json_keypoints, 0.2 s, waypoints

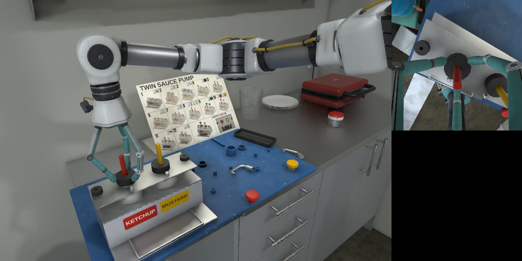R 570 -320 164, 0 -1 -100, -86 -51 0, 42, tips 0 -26 198, 23 14 198, -24 15 199. Base. Camera 381 203 525, 1 -90 -43, -100 2 -6
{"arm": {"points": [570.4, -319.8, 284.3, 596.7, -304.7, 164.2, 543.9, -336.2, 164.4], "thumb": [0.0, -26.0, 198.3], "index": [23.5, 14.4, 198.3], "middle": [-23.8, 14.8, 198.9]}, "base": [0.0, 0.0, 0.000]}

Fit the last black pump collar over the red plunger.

{"arm": {"points": [571.2, -321.6, 283.9, 595.0, -321.9, 163.9, 547.9, -320.6, 163.9], "thumb": [0.0, -10.0, 194.2], "index": [-1.1, 0.1, 190.2], "middle": [4.0, 0.0, 188.9]}}
